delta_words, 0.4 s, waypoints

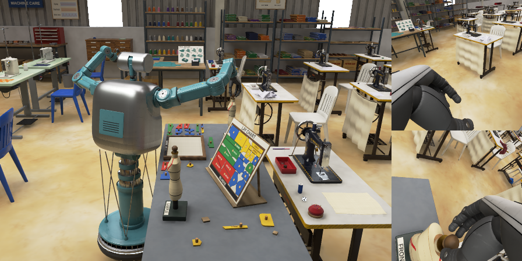R 256 538 2267, -15 98 -13, 76 19 62, 29, tips 16 24 124, 24 69 125, 6 69 125. L -504 444 2633, 55 82 -16, -27 0 -96, 19, tips 15 -23 124, 16 -71 125, 7 -43 74. Base. Camera 854, 0 33 94, 100 -1 0

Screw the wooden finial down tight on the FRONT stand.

R left 2 away 1 ccw 46 close 1t499501500i500500500m500500500 L right 0 open 1t500500500i500501500m500500500 B500500500
